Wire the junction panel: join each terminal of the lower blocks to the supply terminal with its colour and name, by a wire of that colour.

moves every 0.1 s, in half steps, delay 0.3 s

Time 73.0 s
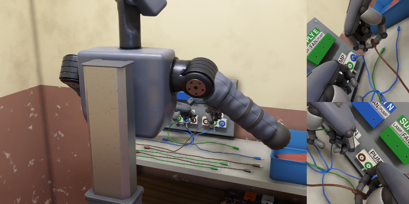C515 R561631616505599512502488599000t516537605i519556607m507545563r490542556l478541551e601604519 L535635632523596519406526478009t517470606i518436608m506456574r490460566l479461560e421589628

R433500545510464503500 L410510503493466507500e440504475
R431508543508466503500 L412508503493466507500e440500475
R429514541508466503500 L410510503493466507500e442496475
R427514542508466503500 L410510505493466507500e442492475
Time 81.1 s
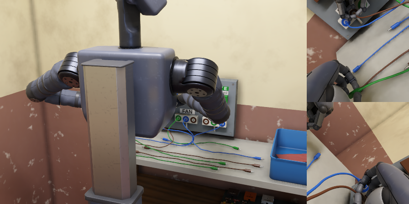C515 R503641673480591537414466537000t519539605i519553608m507545563r490542557l478541551e564601576 L461650637493600506461503408000t517463605i519444607m506455563r490458556l478458551e375584606

R504480487500502500500t499490503i499511500l500499506 L556462511503526494500
R511464472498506500500t499492501m500499504r500500502 L558460511503528494500t504481489i505521484r500499500
R519464443496518501500t500498499i500502500r500500502 L558460513505528493500
R528466418494530501500 L560462511505528493500
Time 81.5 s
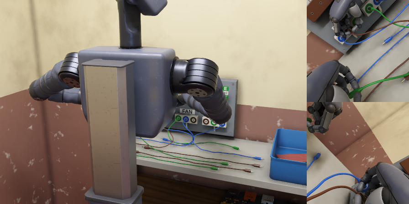C515 R503640673480591537414466537000t518536606i519558607m506544570r490541563l479540556e565601576 L468645639496600508449505414000t517463605i519444607m506455563r490458556l478458551e377584609

R538482406490534503500i500499500 L561466506503530494500e528490527
R551490413490536503500 L561470504503530494500e530490526
R565500421490536501500 L563478502505528493500e534496526
R575506428490536501500 L564484500505528493500
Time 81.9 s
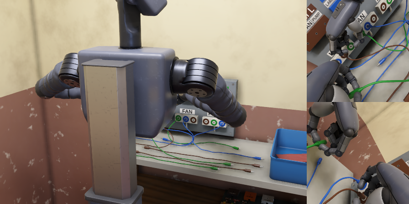C515 R508633659486592537421468552009t518530606i518564608m506543574r490541566l479539559e578602567 L483636642504599512431511428000t518463605i519444607m506455563r490457556l478458551e382583614

R582508433490536501500 L566490496503528494500
R582510433488536502500 L568494493503528494500
R582510433488536502500 L567500489503528494500
R584510433490536501500 L569502489505528493500
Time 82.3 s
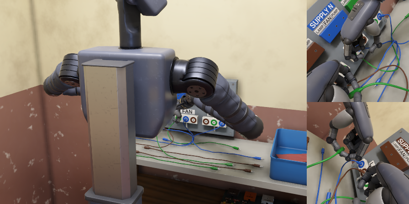C515 R523633642494594533438470573009t518530606i518564608m506543574r490541566l479539559e589607549 L497632642511599513418516446000t518463605i519444607m506455563r490457556l478458551e390582619

R584508435490536501500 L569504487505528493500
R582508435490536501500 L569504487503528494500
R584508435490536501500 L569504487503530494500
R584510435490536501500 L571504489503530494500e557486523
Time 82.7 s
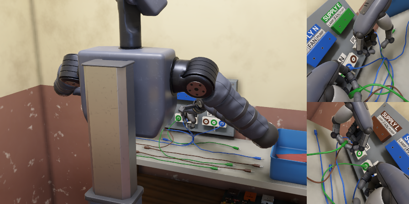C515 R539635629500596528458475587009t518530606i518564608m506543574r490541566l479539559e596608531 L510632640517598513410521462000t518463605i519444607m506455563r490457556l478458551e400584624

R582510435490536499500 L569504489505528493500e561480522
R582508433490536499500 L569504489505528493500e563480520
R584508433490536501500 L569504487503528494500e567476520
R584508435490534501500 L569504487503528496500
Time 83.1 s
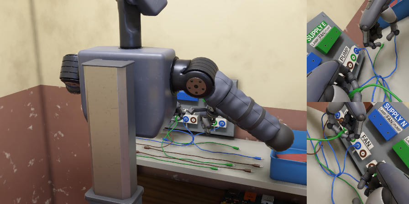C515 R559637613506598520486481597009t518530606i518564608m506543574r490541566l479539559e602603513 L528633637525596511405526486000t518463605i519444607m506455563r490457556l478458551e412583628

R583510437490534501500 L569504487503528496500
R583514437492534501500 L571506491503528494500
R583522437492532499500 L574512499505526493500t504481490i505521483
R581532439492530499500 L575520503505524493500
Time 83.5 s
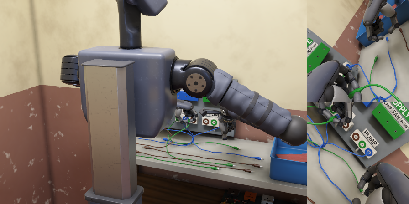C515 R577638598509599511513488598009t518530606i518564608m506543574r490541566l479539559e607592498 L543634634531595508405530507000t518463605i519444607m506455563r490457556l478458551e426577633

R576544444492526501500 L569530507503520496500
R570550451494520501500 L560534514501516496500
R554544463496514501500 L544530515502510498500
R535534475498510500500 L528522511502506498500
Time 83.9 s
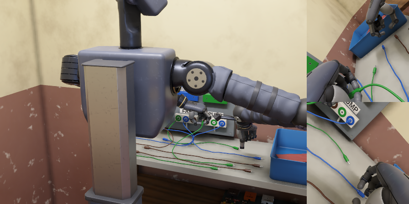C515 R595644584510599503535494593009t518530606i518564608m506543574r490541566l479539559e611575489 L560637633536593504409534526000t518463605i519444607m506455563r490457556l478458551e443580631

R517518488 L513510506
hold
R500498500
hold
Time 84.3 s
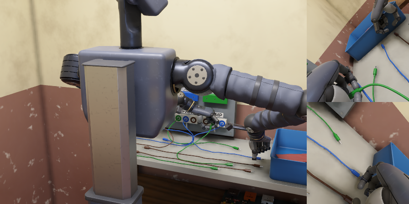C515 R605652577509600500544496590009t518530606i518564608m506543574r490541566l479539559e613568487 L568642636537593502412535532000t518464605i519444607m506455563r490457556l478458551e456589624

hold
hold
R498516500 L506498513502502500500
R498532502498498500500 L509498527502504500500
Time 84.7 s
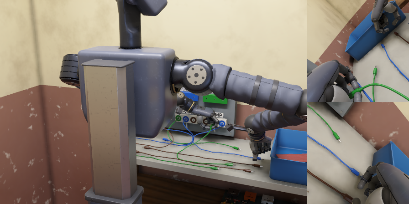C515 R606653577509600499544496590009t518530606i518564608m506543574r490541566l479539559e613567487 L569643636538593502412535532000t518464605i519444607m506455563r490457556l478458551e456590623

R500542502 L512498529502504500500
R502542502 L514500528502504500500e535486491
R502534500500498500500 L511500523502502500500
R500524500 L506498517504500499500
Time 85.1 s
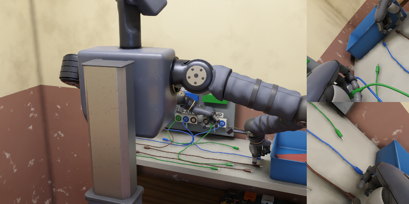C515 R605656577509600499544497590009t518530606i518564608m506543574r490541566l479539559e611572486 L570643639538593502413535534000t518464605i519444607m506455563r490457556l478458551e459590622

L501500510504498499500
R498504500 L499498508504498499500
L497494510504496498500
Rt500501501 L496488515506496497500
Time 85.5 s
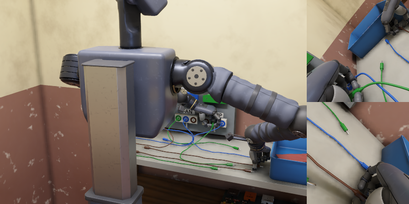C515 R606664577509600499543497590009t518530606i518563607m506543574r490541566l479539559e609579485 L572642643538592503413535536000t518464605i519444607m506455563r490457556l478458551e465588620

Ri499500501 L496488519508496497500
L499490522508496497500t502481491i505521482
hold
L496496517
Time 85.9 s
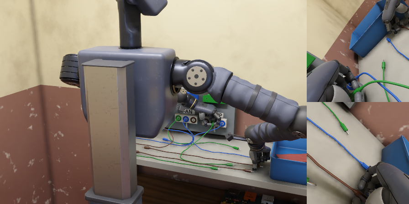C515 R606664577509600499543497590008t517530606i518564607m506543574r490541566l479539559e609580485 L572641644539592507413534536000t519464605i519444607m506455563r490457556l478458551e463588621

hold
hold
hold
Rt500504500i500495500 L496494517
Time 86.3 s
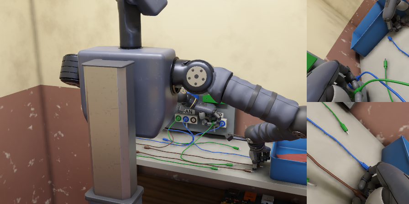C515 R606664577509600499543497590008t517531606i518564608m506543574r490541566l479539559e609580485 L572640645540591509413534536000t519464606i519444608m506455563r490457556l478458551e462588622

L496492517
Rt500504500 L496490517
Ri500495500 L496488517t501481489i505521480
hold
Rt501501499i501497499r500500499
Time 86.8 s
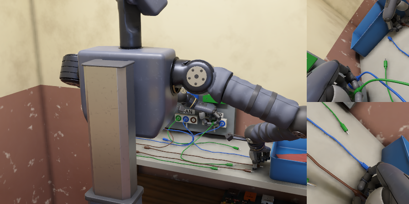C515 R606664577509600499543497590005t517532606i518562608m506543574r490541566l479539559e609580485 L572640645540591509413534536000t519464606i519444608m506455563r490457556l478458551e462588622

Rt502511494i502490494m500501498r500500497l500500498
Rt503519488i504483488m500500497
Rt503521487i504481487m500500497r500500497l501500497
Rt503521487i505480487m500500497r500500497
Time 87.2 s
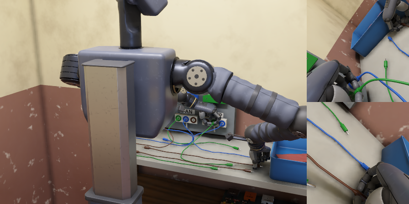C515 R606664577509600499543497590002t517534606i518558608m506543574r490541566l479539559e609580485 L572640645540591509413534536000t520464606i519444608m506455563r490457556l478458551e462587622

Rt503520488m500500497l501501498
Rm500500497r499500497l500501498
Rm500500497l500500498
R500500500m500500497r500500497l500500498 L496492515t500486493i503517487
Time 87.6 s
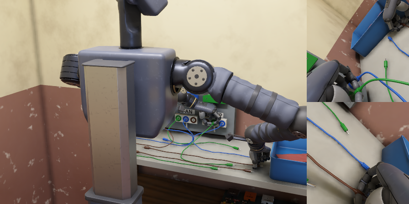C515 R606664577509600499543497590000t518537604i519557606m506543570r491540562l479539556e609580485 L572640645540591509413534536000t520464606i519444608m506455563r490457556l478458551e462587622

R500488500 L497494506t500496498i501506496
R500470500i505479486m500500497r500501497l500501498 L498498500t500501500i500499500
R501452506 L500500498t500502500i499498500
R501444508 L498500496500500500500t500503500i499496500
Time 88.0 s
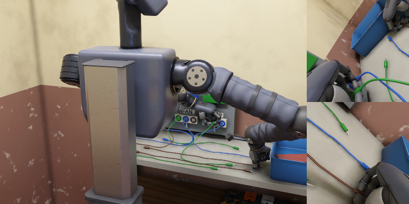C515 R606664577509600499543497590000t518537605i519557607m506543567r490540559l479540554e609580485 L572640645540591510413534536000t519464606i519444608m506455563r490457556l478458551e462587622

R501452508i505480485m500501499r500501499l500501499 L492502487502502500500i500497500
R503468506 L489506479
R500484502 L492504485502502500500t499500500i500498500m500501504r500501502l500501501
R500494500m500501499r499501499 Lm500502507r500501504l501502506
